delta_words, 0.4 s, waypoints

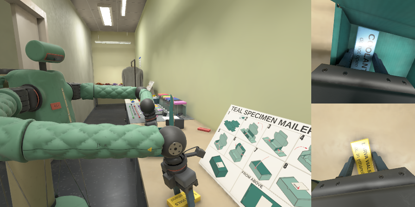R 86 388 481, 22 97 14, 54 0 -84, 55. L 5 385 965, 26 97 -1, -2 0 -100, 55. Base. Camera 404, 0 17 99, 100 1 0

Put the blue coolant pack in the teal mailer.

R right 0 tipaway 0 close 6 L right 0 tipaway 0 open 15 B500500500
